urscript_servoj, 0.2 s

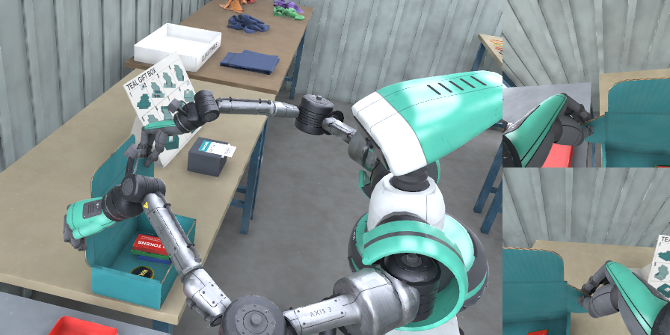R joints 100 45 -81 87 63 -62 79, 686 -161 1008, 19 41 -89, 92 -39 2, 0, tips 16 37 124, 20 49 125, 5 50 125, -12 50 121, -28 49 109. L joints 92 42 -70 87 56 -68 78, 684 147 1005, 19 -40 -90, -92 -40 -1, 0, tips 16 -42 124, 23 -53 125, 4 -56 125, -12 -58 121, -28 -52 109. Torso joints 203. Base. Camera 257 920 1683, 12 -86 -50, -97 -20 12
servoj([1.7535, 0.7917, -1.4211, 1.5256, 1.0917, -1.0757, 1.3765]) # right
rq_move(255) # right
set_thumb([0.016, 0.037, 0.124]) # right
set_index([0.020, 0.049, 0.125]) # right
set_middle([0.005, 0.050, 0.125]) # right
set_ring([-0.012, 0.050, 0.121]) # right
set_little([-0.028, 0.049, 0.109]) # right
servoj([1.6133, 0.7318, -1.2299, 1.5269, 0.9767, -1.1877, 1.3642]) # left
rq_move(255) # left
set_thumb([0.016, -0.042, 0.124]) # left
set_index([0.023, -0.053, 0.125]) # left
set_middle([0.004, -0.056, 0.125]) # left
set_ring([-0.012, -0.058, 0.121]) # left
set_little([-0.028, -0.052, 0.109]) # left
set_torso([0.203])
set_base([0.000, 0.000, 0.0000])

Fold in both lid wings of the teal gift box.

servoj([1.7591, 0.8056, -1.4483, 1.5972, 0.9979, -1.1133, 1.6008]) # right
set_thumb([0.018, 0.066, 0.110]) # right
set_index([0.019, 0.032, 0.117]) # right
set_middle([0.005, 0.042, 0.121]) # right
set_ring([-0.012, 0.047, 0.119]) # right
servoj([1.5924, 0.7493, -1.2315, 1.6035, 0.8840, -1.2268, 1.5613]) # left
rq_move(254) # left
set_thumb([0.018, -0.070, 0.109]) # left
set_index([0.020, -0.039, 0.118]) # left
set_middle([0.005, -0.046, 0.120]) # left
set_ring([-0.012, -0.054, 0.120]) # left
set_torso([0.204])
set_base([0.000, 0.000, 0.0002])
